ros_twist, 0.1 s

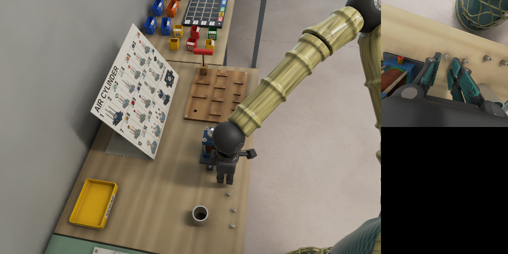R 557 -100 45, 0 0 -100, -33 94 0, 26. Base. Camera 403 276 921, 33 -46 -83, -86 -51 -7

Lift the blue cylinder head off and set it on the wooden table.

twist: {linear: {x: 0.001, y: -0.002, z: 0.140}, angular: {x: 0.00, y: 0.00, z: 0.00}}
gripper: {position: 0.064}
cmd_vel: {linear: {x: 0.000, y: 0.000}, angular: {z: 0.00}}
